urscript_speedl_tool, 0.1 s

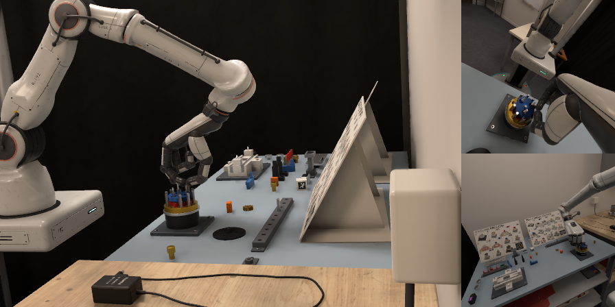R -139 328 1322, -5 100 -2, -91 -4 42, 0, tips 24 55 154, 26 78 157, 9 64 89, -15 61 80, -31 59 72. Base. Camera 424, -2 19 98, 100 9 0

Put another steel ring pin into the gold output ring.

speedl(in_tool([0.007, 0.006, -0.029, 0.00, 0.00, 0.00]), a=5)
rq_move(254)
set_thumb([0.000, 0.000, 0.000])
set_index([0.000, 0.000, 0.000])
set_middle([0.000, 0.000, 0.000])
set_ring([0.000, 0.000, 0.000])
set_little([0.000, 0.000, 0.000])
set_base([0.000, 0.000, 0.00])
